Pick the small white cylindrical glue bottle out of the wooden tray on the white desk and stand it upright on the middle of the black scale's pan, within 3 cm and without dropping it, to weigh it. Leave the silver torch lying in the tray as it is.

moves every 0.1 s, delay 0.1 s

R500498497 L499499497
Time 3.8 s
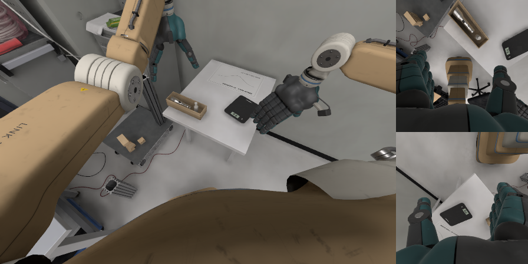C558 R590612339500600499404500473156t500404681i543593684m514593684r486593684l457593684e645540278 L477583386500600500596500526156t500597680i543407683m514407683r486407683l457407683e456547310

R497499500501501500500t500506500i500494500m500494500r500494500l500494500 L498500501502500499500
R492502504503503501500t500511500i500489500m500489500r500489500l500489500 L497501506504499498500
R482507510505505502500t500511500i500489500m500489500r500489500l500489500 L492506510505498498500
R473512516508508503500t500510499i500489500m500489500r500489500l500489500 L486510511506497497500
R465516522509511504500t500509499i500489500m500489500r500489500l500489500 L479515507505495497500
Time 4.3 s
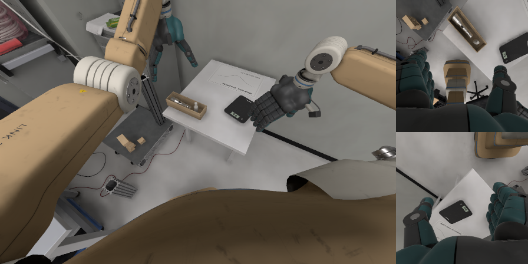C558 R583616344497600506402498481140t500415681i543581684m514581684r486581684l457581684e640559280 L474586391503600507596495529156t500597680i543407683m514407683r486407683l457407683e453549310

R461518525510512505500t500510499i500489499m500489499r500489499l500489499 L474518502503494497500
R459519527509512505500t500510499i500490499m500490499r500490499l500490499 L469522498501494498500
R458519527507513505500t500511500i500489500m500489500r500489500l500489500 L465525494500493498500
R457517527505513504500t500511500i500488500m500488500r500488500l500488500 L464527490500493498500
R458515528503512503500t500511500i500488500m500488500r500488500l500488500 L462528488499493499500
